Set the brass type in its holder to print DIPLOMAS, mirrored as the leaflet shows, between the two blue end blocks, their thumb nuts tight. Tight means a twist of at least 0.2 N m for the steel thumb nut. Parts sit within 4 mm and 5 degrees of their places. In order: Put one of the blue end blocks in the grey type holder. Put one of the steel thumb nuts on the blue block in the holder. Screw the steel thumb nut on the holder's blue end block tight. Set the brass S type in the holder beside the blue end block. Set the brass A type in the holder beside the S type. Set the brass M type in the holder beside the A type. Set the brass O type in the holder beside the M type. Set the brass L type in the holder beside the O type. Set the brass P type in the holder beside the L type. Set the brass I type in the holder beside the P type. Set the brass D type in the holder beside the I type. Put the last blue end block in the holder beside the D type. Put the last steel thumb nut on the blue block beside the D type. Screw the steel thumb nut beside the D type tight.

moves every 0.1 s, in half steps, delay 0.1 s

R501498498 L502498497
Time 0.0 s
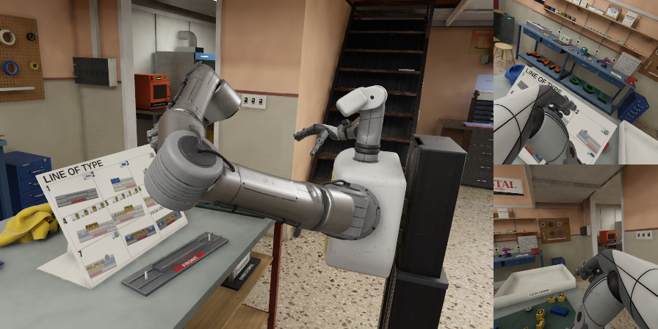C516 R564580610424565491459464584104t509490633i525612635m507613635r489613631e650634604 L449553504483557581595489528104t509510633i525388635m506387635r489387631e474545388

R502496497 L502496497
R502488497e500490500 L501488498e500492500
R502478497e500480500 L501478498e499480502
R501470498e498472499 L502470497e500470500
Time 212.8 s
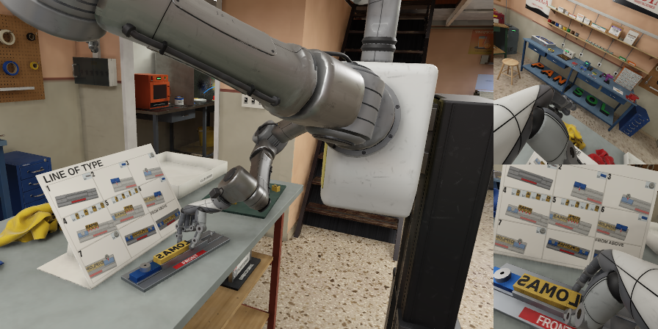C516 R461626480476592468420500560018t515527634i516574636m507548567r489547560e525565561 L431491457483557581595489528104t509510633i525388635m506387635r489387631e456482341

Rm499499506r500497507
Rt500499500m499500507r500498507
Rm500500506r500499505
Rm500500505
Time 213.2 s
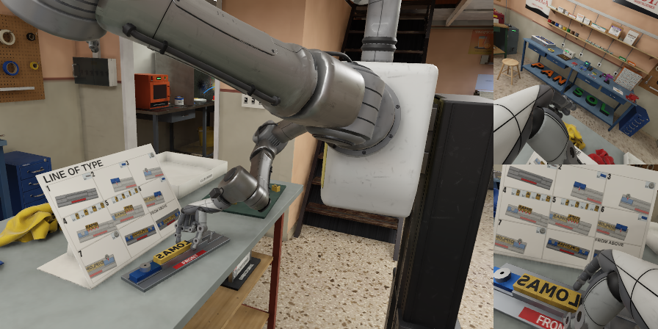C516 R461626480476592468420500560025t514522634i516579636m507547576r489544568e525565561 L431491457483557581595489528104t509510633i525388635m506387635r489387631e456482341

R503492499r500500502
R503482499m500500502
R504470505501498503500
R506458510504496505500e498472515
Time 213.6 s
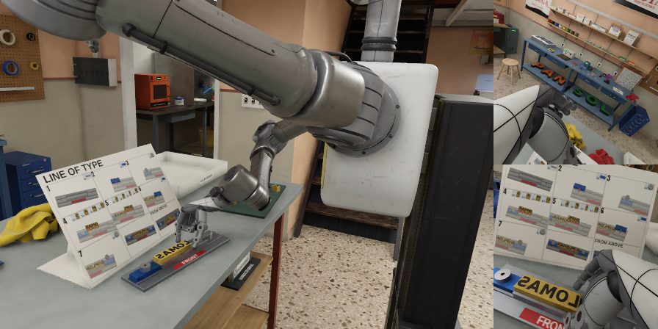C516 R461624480476592468420500560025t514522634i516579636m507547580r489544571e525564562 L431491457483557581595489528104t509510633i525388635m506387635r489387631e456482341

R513456526512488507500e505458528
R523458541519478511500e520450541
R533470563528468516500e543442557
R541480577536460518500e563438564
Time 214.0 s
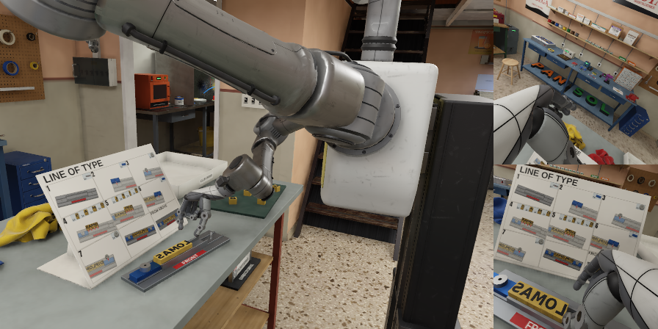C516 R464616487473593475414488549025t514522634i516579636m507547580r489544571e529554570 L431491456483557581595489528104t509510633i525388635m506387635r489387631e456482341

R547488587538454517500e578428565
R549492591540452514500e584420562
R548494592541450510500e588414555
R548494590540448507500e589410546
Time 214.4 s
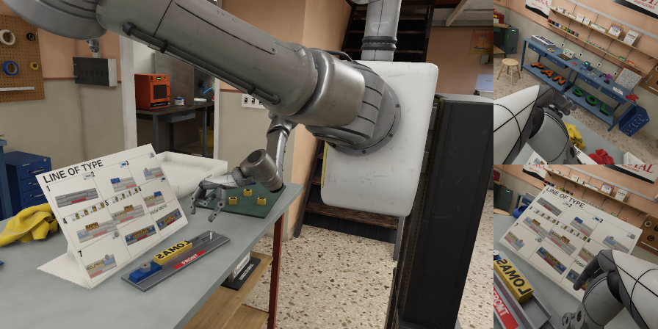C516 R472613506466594492406468513025t514522634i516579636m507547580r489544571e546538583 L431490457483557581595489528104t509510633i525388635m506387635r489387631e456482341

R549494591538448501500e590408536
R550496593539448497500e589410526
R550498593536448493500e585416517
R550498593535448490500e583428508
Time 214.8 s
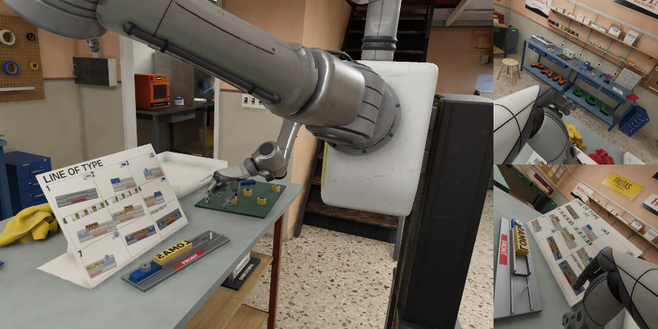C516 R482612526465593507411469468025t514522634i516579636m507547580r489544571e565520589 L431490457483557581595489528104t509510633i525388635m506387635r489387631e456482341

R545498581530456487500e568446502
R538500566523464488500e554468499
R530500556519468488500
R529502554517470487500
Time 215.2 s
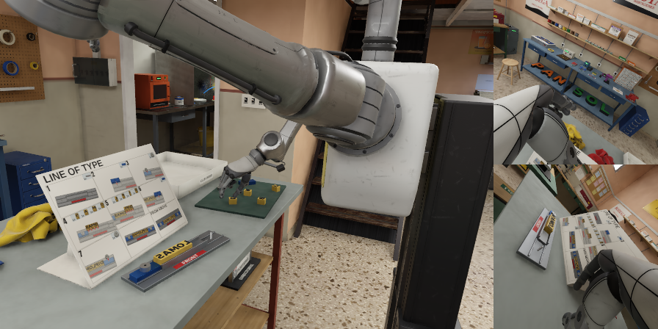C516 R491612542467593516424484437025t514522634i516579636m507547580r489544571e579512590 L431491457483557581595489528104t509510633i525388635m506387635r489387631e456482341

R529500554517472487500
R532500553515474486500
R528500548514474487500
R532500557516468484500
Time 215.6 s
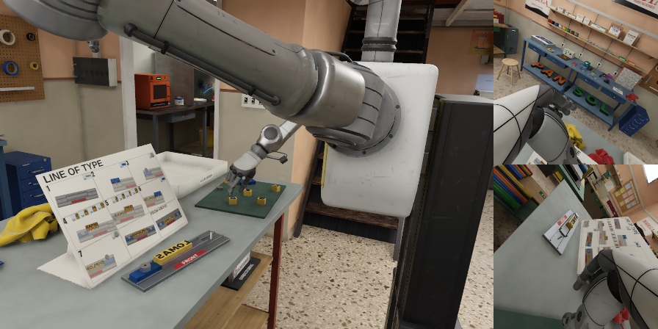C516 R497612553472594521438499422025t514522634i516579636m507547580r489544571e591516589 L431490457483557581595489528104t509510633i525388635m506387635r489387631e456482341

R541502572518458476500
R549502583520450470500
R553504588519448467500
R554506591515450465500
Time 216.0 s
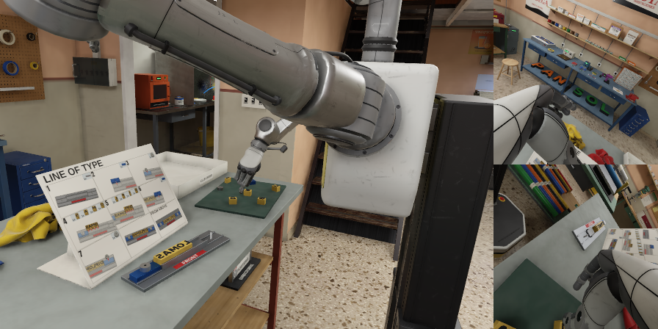C516 R506613569480595526467518407025t514522634i516579636m507547580r489544571e591514589 L431491457483557581595489528104t509510633i525388635m506387635r489387631e456482341

R555506589513450461500
R552508585510450459500
R552508585506450457500
R551510584503452455500
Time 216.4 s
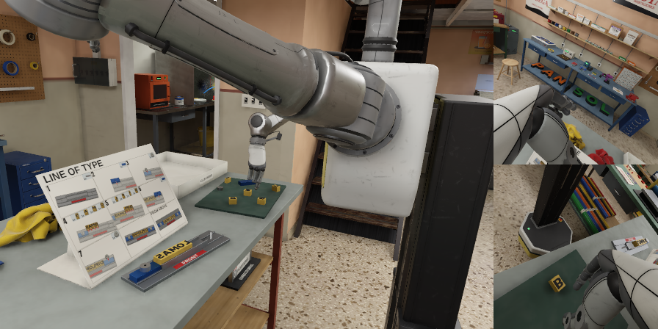C516 R517615589495596528510528405025t514522634i516579636m507547580r489544571e585518590 L431490457483557580595489528104t509510633i525388635m506387635r489387631e456482341

R552510583501452454500
R551512580499454453500
R549514579496456454500
R542518568493460459500
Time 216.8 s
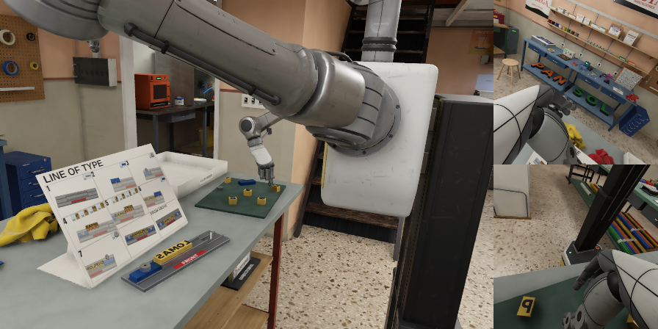C516 R529618606515595528549517415025t514522634i516579636m507547580r489544571e572525590 L431491457483557580595489528104t509510633i525388635m506387635r489387631e456482341

R535520552494468466500
R524516535498478476500
R512512519501488487500
R505508507501496494500
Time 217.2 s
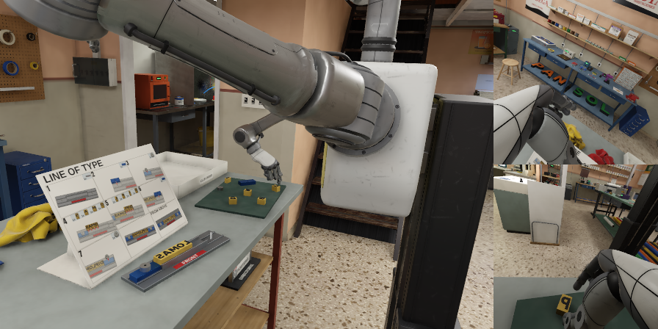C516 R536622617528592526567501426025t514522634i516579636m507547580r489544571e563531588 L431491457483557580595489528104t509510633i525388635m506387635r489387631e456482341

R503502499502498497500
R501498498
hold
R501498498
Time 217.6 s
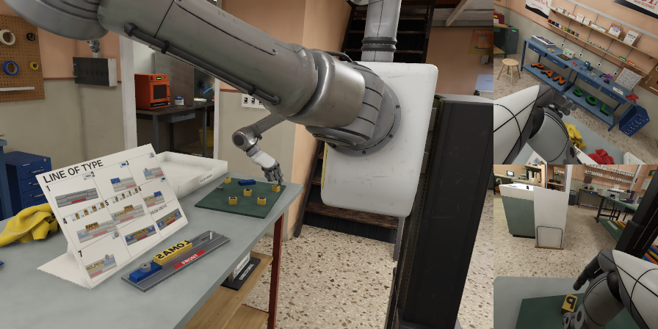C516 R536623617530592527568500427025t514522634i516579636m507547580r489544571e562532588 L431490457483557581595489528104t509510633i525388635m506387635r489387631e456482341

hold
hold
R500498496
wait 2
R502496497
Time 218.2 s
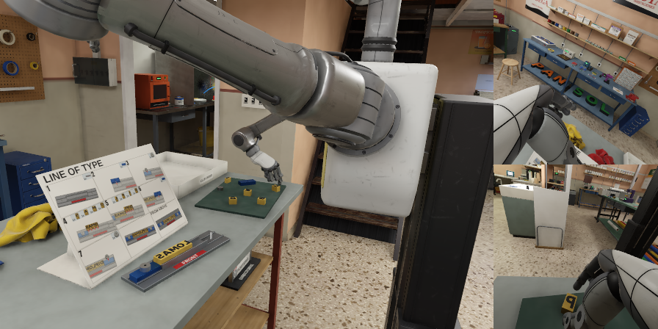C516 R536623617530591527568500427025t514522634i516579636m507547580r489544571e562532588 L431491457483557580595489528104t509510633i525388635m506387635r489387631e456482341

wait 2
R506500497
R512504495
R512512495
R509520496
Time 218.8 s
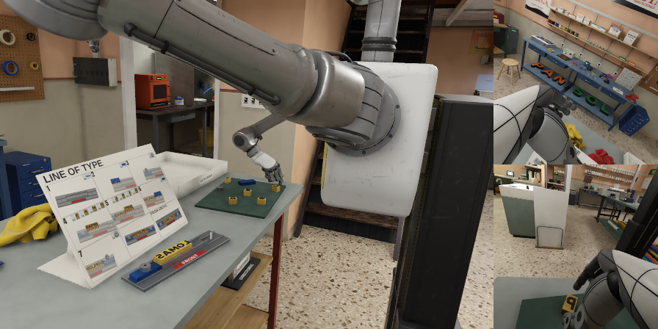C516 R537624617530591528568500427025t514522634i516579636m507547580r489544571e563533588 L431491457483557581595489528104t509510633i525388635m506387635r489387631e456482341

R506520497
R504516498
R502508497
hold
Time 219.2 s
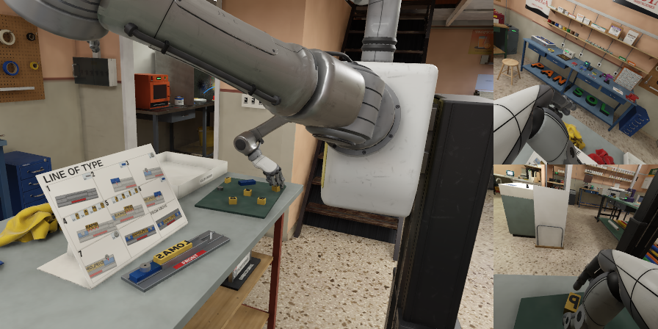C516 R538628617530591527568500427025t514522634i516579636m507547580r489544571e563535588 L431491457483557580595489528104t509510633i525388635m506387635r489387631e456482341

hold
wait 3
R499496497
hold
hold
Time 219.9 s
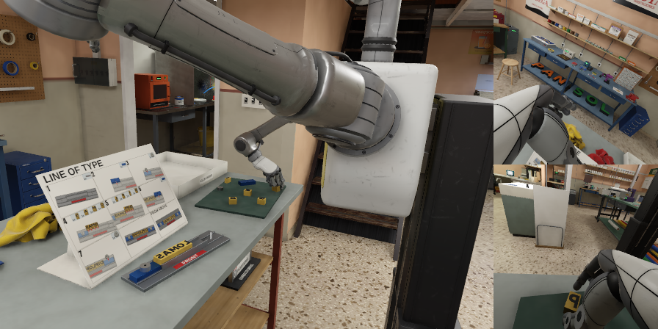C516 R538628617530591527568500427025t514522634i516579636m507547580r489544571e563535588 L431491457483557580595489528104t509510633i525388635m506387635r489387631e456482341

hold
Rt501504500i500496500
Rt501505500i500495500
Rt501505500i500494500
Rt501504500i500494500
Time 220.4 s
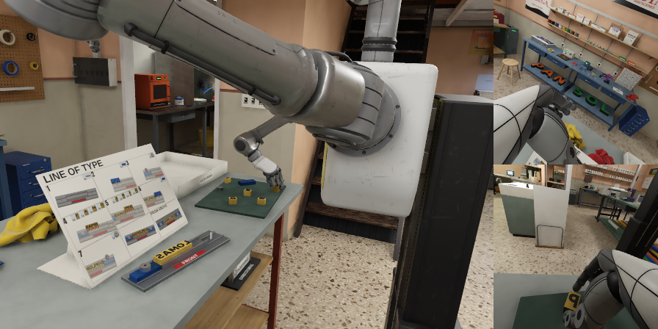C516 R538628617530591527568500427018t515527634i517575636m507547580r489544571e563535588 L431490457483557580595489528104t509510633i525388635m506387635r489387631e456482341

Rt501504500i500494500
Rt501504500
Rt500506499i500492498m500500499
Rt502518495i503481494m500500497r500500497
R502494497t502525491i504474490m500500496
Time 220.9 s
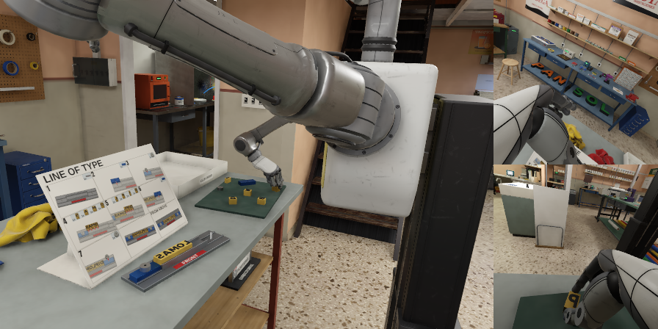C516 R538628617530591527568500427014t515529634i516571636m507547580r489544571e563535588 L431490457483557581595489528104t509510633i525388635m506387635r489387631e456482341

R502484497t502522493i504479492r500500497
R500470496t502521494i504478493m500500497r500500497
R499454495501502503500t501520494i503480493m500500497r500500497
R494446487502506508500t502520494m500500497r500500497
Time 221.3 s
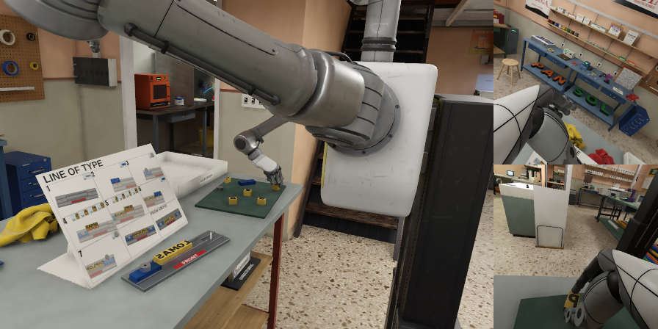C516 R538625617530591528568500427013t515529634i518570635m507547575r489544567e565531589 L431491457483557580595489528104t509510633i525388635m506387635r489387631e456482341

R485446473505514515500t502519495i502481494m500500497r500501497
R472454456509524524500t501518495i503482495m500500497r500501497
R463466440511536534500t501518495i503483495m500500497r500501497e546454504
R454476427509542540500t501517496m500500497
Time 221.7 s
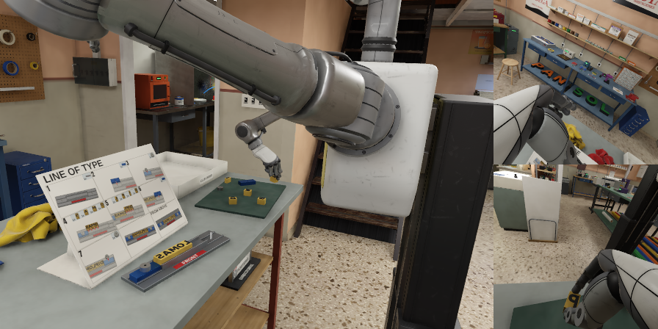C516 R533615610521593529558513419013t515529634i517570636m507547571r489545563e574522590 L431490457483557581595489528104t509510633i525388635m506387635r489387631e456482341

R451482421507546543500t501515496i502485495m500501497r500501498
R449488416505550544500t501514497i502486496
R448488415501552547500t501513497i502487496m500501499r500502499
R448488415497552545500t501513497
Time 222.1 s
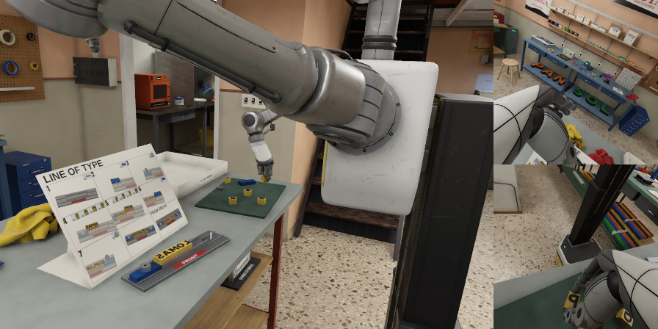C516 R522612594502595531521530407014t515529634i517570636m507548568r489546560e585514589 L431490457483557581595489528104t509510633i525388635m506387635r489387631e456482341

R449488413491552543500t501513497
R448490410488552541500t501514497
R448492410486552540500t501514496
R449492408483552538500t501515496
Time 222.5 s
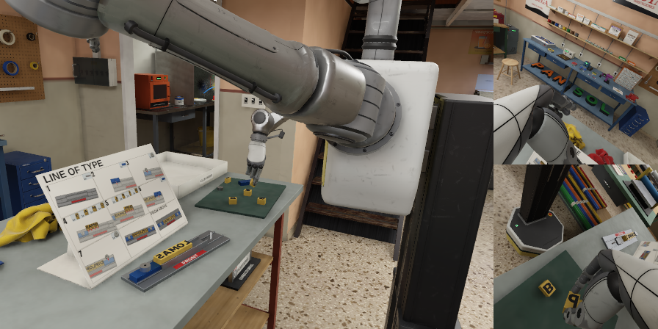C516 R510610576486595529477525406014t515529634i517570635m507548568r489547560e592511588 L431490457483557581595489528104t509510633i525388635m506387635r489387631e456482341

R448494406479554536500t501515496
R450494411478552531500t501515496i502485496
R456498420477546524500t501516496i502484495
R460498426478540522500t501516496
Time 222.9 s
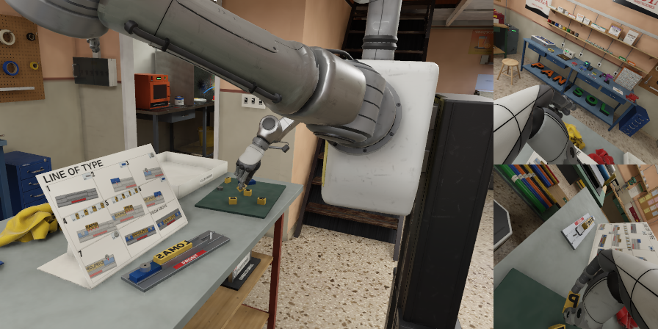C516 R499609558475594523440503420014t515529634i517570636m507548568r489547560e592513589 L431490457483557581595489528104t509510633i525388635m506387635r489387631e456482341

R467498437481532517500t501516496
R477496452486522513500t501515496i502485496
R482496462489516507500t501515496
R488498468490516506500t501515496
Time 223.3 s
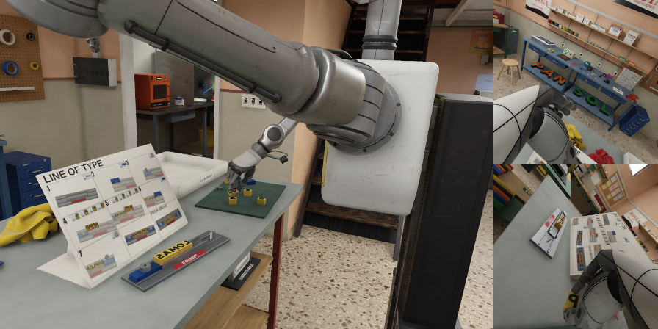C516 R493610546470594517425487435014t515529634i517570636m507548568r489547560e580508589 L431491457483557580595489528104t509510633i525388635m506387635r489387631e456482341

R490498469490516506500t501515496
R489498471492516507500t501514497i501486496
R479498456487522506500t501513497e452518500
R465500432476536509500t501513497i502487496e427534499
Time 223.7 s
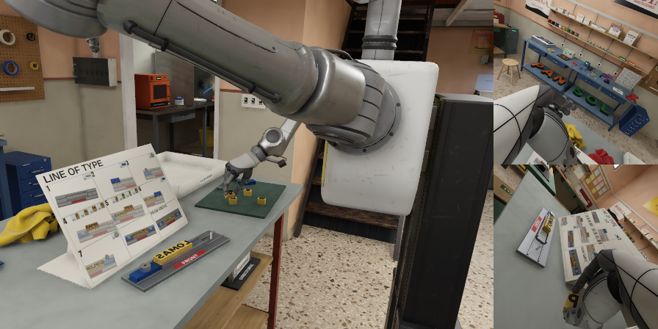C516 R490610540468594513418479447014t515529634i516570636m507548568r489547560e573510590 L431490457483557580595489528104t509510633i525388635m506387635r489387631e456482341

R456502412467548509500t501513497i502488497
R454504407462552506500t501512497
R457506406461552503500t501512497e404582482
R458504404462552499500t501512497
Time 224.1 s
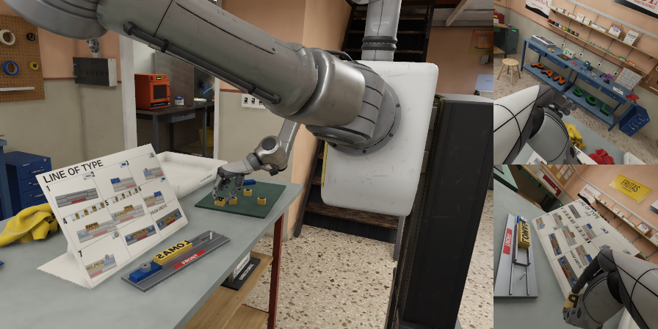C516 R481611522467594501407468483014t515529634i517570636m507548568r489547560e555524588 L431491457483557580595489528104t509510633i525388635m506387635r489387631e456482341

R458504404461552496500t501512497i502489497
R458506404459550490500t500511497i501489497e407586453
R459508407459550488500t500511497e407578444
R460510410461548484500t501512497e413572439
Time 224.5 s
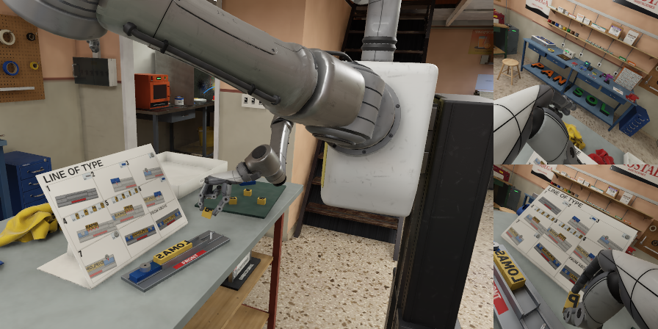C516 R472613502471594484407476527014t515529634i516570636m507548568r489547560e536541578 L431490457483557580595489528104t509510633i525388635m506387635r489387631e456482341

R464512417465542485500t501513497i502488497e427562442
R472514433471534486500t501514497i502487496e446550450
R483514453479524488500t501514497e464536463
R492512474488512493500t501513497
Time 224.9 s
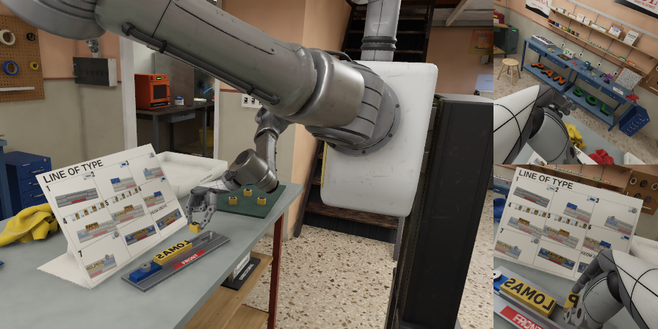C516 R465616486476592470417496556014t515529634i516570636m507548568r489547560e524552568 L431491457483557581595489528104t509510633i525388635m506387635r489387631e456482341

R497506489t501513497
R499502497499502502500t500514497
Rt500514496
Rt500514496
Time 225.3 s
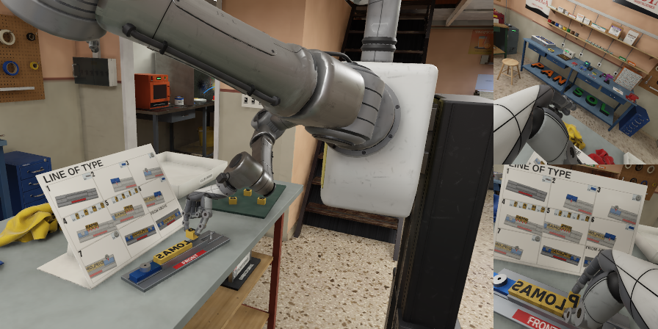C516 R464618484476592468419500559014t515529634i516570635m507548568r489547560e524554567 L431490457483557581595489528104t509510633i525388635m506387635r489387631e456482341

Rt500514497
Rt500514496i502486496
Rt500516496i502485496
R503498502t500515496
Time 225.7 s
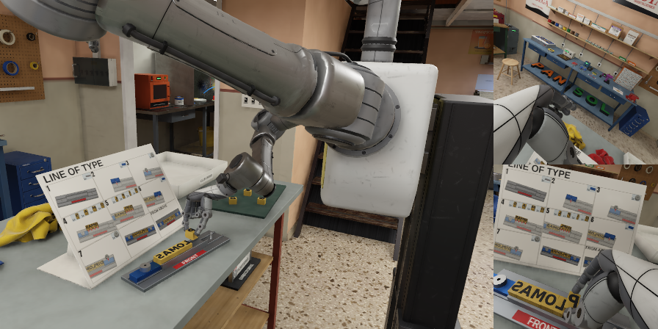C516 R464618484476592468419500559014t515529634i516570635m507548568r489547560e524554567 L431491457483557581595489528104t509510633i525388635m506387635r489387631e456482341

Rt500515496
R503498502t500514496i502486496
Rt500513497i502487496
Rt500513497
Rt500513497
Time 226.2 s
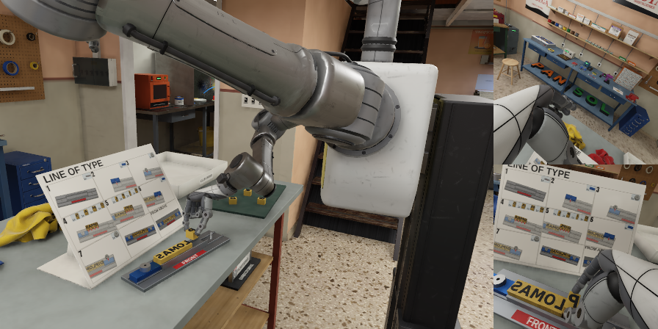C516 R464618484476592468419500559014t515529634i516570636m507548568r489547560e524554567 L431491457483557581595489528104t509510633i525388635m506387635r489387631e456482341

R502504501501500498500t500514497
R500510500502502497500t500515496i502487496
R500518500t500515496i502486496
R500522500t500514496
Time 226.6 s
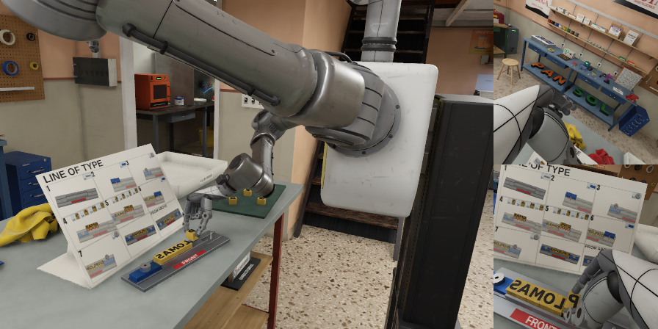C516 R464620484477592469420500560014t515529634i516570635m507548568r489547560e524555566 L431491457483557581595489528104t509510633i525388635m506387635r489387631e456482341

R502524501t500515496e500508496
R502520501500500500500t500514496
R501516498t500515496
R500510496t500516496
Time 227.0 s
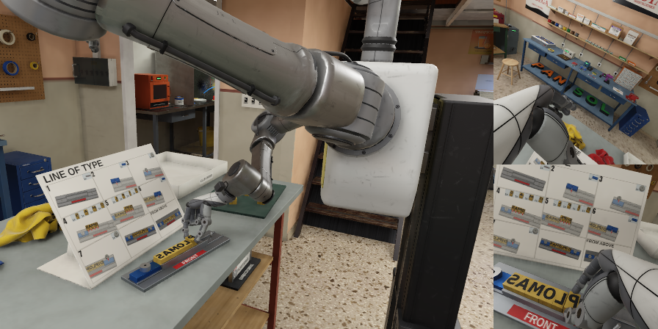C516 R464625484477592469420501560014t515529634i516570635m507548568r489547560e524557565 L431491457483557581595489528104t509510633i525388635m506387635r489387631e456482341

R500504496t500516496i503485496
R499500497t500516496
Rt499516496
Rt500515496
Rt500515496
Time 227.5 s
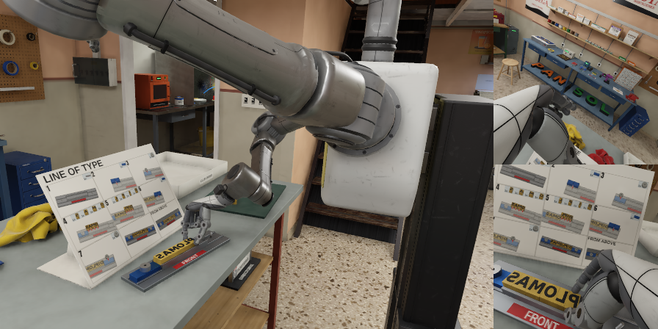C516 R464626484477592469420501560014t515529634i517570636m507548568r489547560e524558565 L431491457483557581595489528104t509510633i525388635m506387635r489387631e456482341

Rt500515496
R500500496t500512497i501489497
Rt500505499i500496499
Rt500499500i500501500
hold
Rt500499500
R503500499i501500500
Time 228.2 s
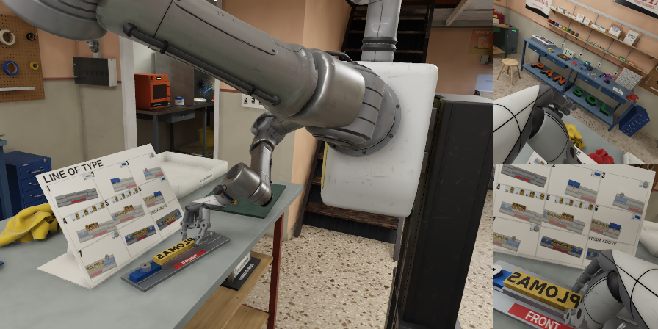C516 R463626483477592469420501560017t515527634i517572636m507548568r489547560e523558564 L431491457483557581595489528104t509510633i525388635m506387635r489387631e456482341

Rt500498500i501502500
Rt499494500i500508500m500499503r500499503
Ri499509500m500499506r500499505
Rt500497500i499505500m500500506r500499506
Rm499500507r500499506
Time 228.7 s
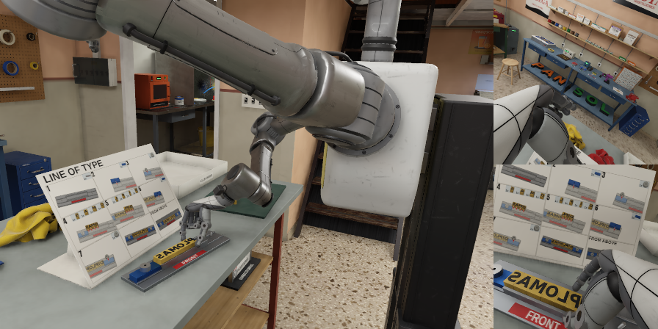C516 R463626484477592469420501560025t514522634i517580636m507547572r489546564e523558564 L431490457483557581595489528104t509510633i525388635m506387635r489387631e456482341

Rm499500506r500498505
Rr500498504
R503490499m500500502
R502482501m500500501
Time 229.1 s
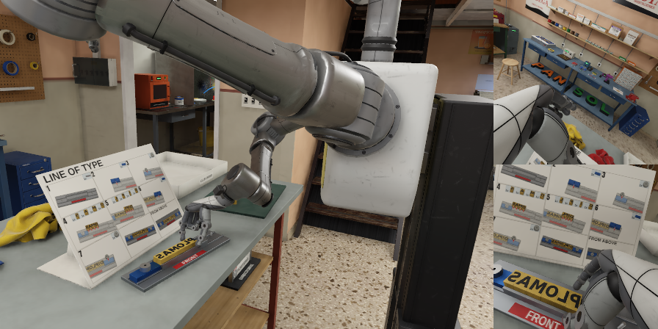C516 R463626484478592469420501560025t514522634i517580636m506547579r489544570e523558564 L431491457483557581595489528104t509510633i525388635m506387635r489387631e456482341

R503468506500502500500m500500501r500500501
R505458515503506499500e494470510
R507454536508512498500e496464514
R512458560513520498500e505466519
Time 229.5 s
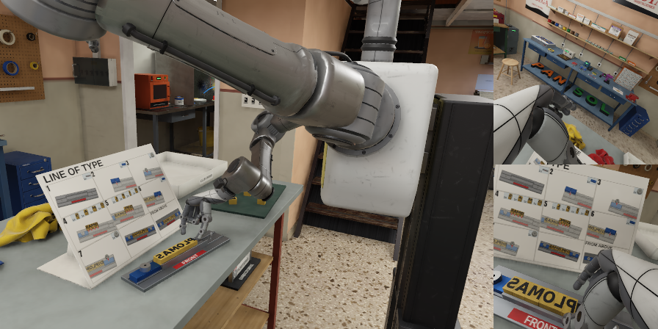C516 R464619486477593470422500562025t514522634i517580636m506547580r489544571e523553567 L431490457483557581595489528104t509510633i525388635m506387635r489387631e456482341

R517470586517528498500e518472524
R521480609522534499500e526474527
R523486621522540499500e534478529
R522490626520542502500e540482530
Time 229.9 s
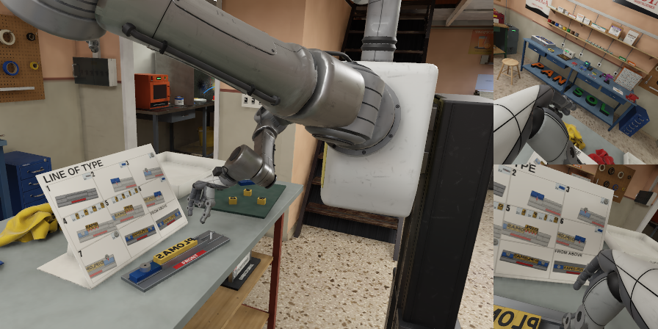C516 R467613506473596487436492577025t514522634i517580636m506547580r489544571e529547573 L431490457483557581595489528104t509510633i525388635m506387635r489387631e456482341

R524494627519542504500e547484531
R524496627518540506500e547484527
R523496629515540506500e550484526
R523498629511540509500e551484524
